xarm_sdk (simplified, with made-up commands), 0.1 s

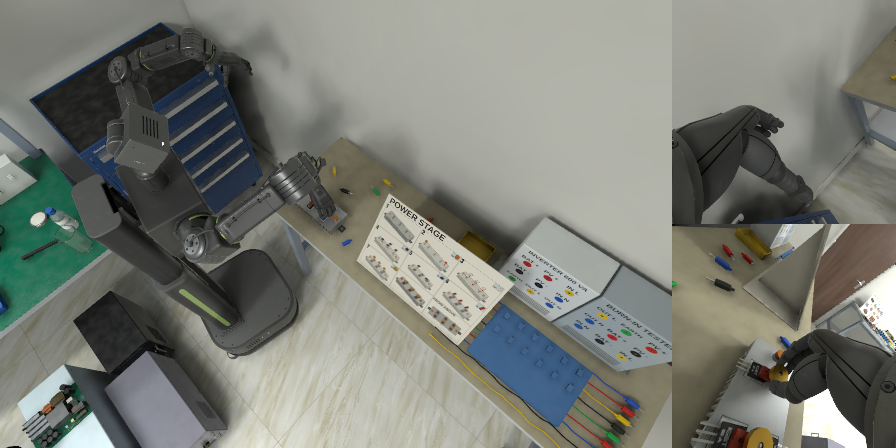R 465 -179 71, -1 0 -100, 6 -100 0, 18, tips 13 25 104, 18 56 105, 3 54 105, -11 52 102, -24 53 92. L 448 331 312, 0 0 -100, -100 0 0, 81, tips 13 10 103, 18 -89 104, 3 -90 105, -11 -90 102, -24 -88 86. Base. Camera 173 -792 1211, 22 42 -88, 82 -56 -7
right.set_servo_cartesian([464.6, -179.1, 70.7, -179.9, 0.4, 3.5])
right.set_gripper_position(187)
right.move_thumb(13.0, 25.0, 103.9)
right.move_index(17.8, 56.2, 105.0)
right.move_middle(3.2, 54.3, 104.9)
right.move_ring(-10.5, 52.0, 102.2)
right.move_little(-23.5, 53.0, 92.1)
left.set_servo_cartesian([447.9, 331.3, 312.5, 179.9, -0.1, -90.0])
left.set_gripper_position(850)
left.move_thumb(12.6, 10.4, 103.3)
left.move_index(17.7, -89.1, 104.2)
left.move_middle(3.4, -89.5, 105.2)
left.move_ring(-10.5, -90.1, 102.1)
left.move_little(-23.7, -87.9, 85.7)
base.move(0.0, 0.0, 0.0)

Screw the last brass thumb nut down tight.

right.set_servo_cartesian([466.2, -179.5, 71.3, -179.9, 0.4, 2.5])
right.set_gripper_position(32)
right.move_thumb(14.0, 29.0, 102.9)
right.move_index(17.8, 53.2, 104.0)
right.move_middle(3.2, 53.3, 103.9)
right.move_little(-23.4, 53.0, 92.2)
left.set_servo_cartesian([448.2, 331.0, 312.3, 179.9, -0.1, -90.0])
base.move(0.1, 0.0, 0.0)
